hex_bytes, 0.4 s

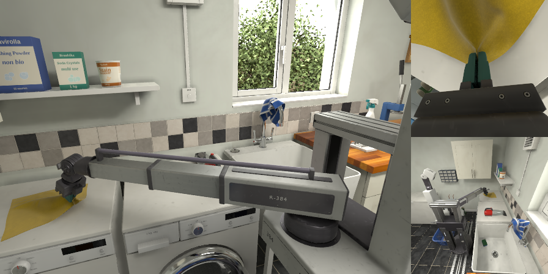R -585 521 818, -38 90 19, 45 0 89, 2. Base. Camera 1445, -1 31 95, 100 3 0

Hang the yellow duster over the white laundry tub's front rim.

8DF800619802832801FEC800800800
